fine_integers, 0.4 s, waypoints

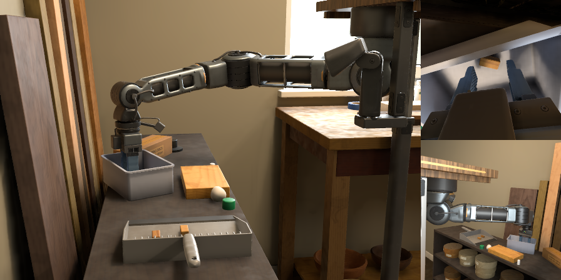R 956 -115 35, 0 1 -100, 29 -96 -1, 52. Camera 893 1190 422, -12 -97 -22, -99 12 0
95623,-11550,3512,-30965,-4662,22,5181

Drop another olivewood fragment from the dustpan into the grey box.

95185,-10196,8552,-30970,-4656,19,5181
